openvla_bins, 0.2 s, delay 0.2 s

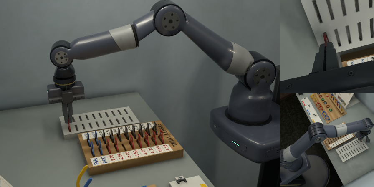R -238 83 1149, 0 91 41, 95 -13 29, 2. Camera 609, 0 -91 -41

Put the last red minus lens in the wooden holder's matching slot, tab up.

135 110 114 128 128 128 0
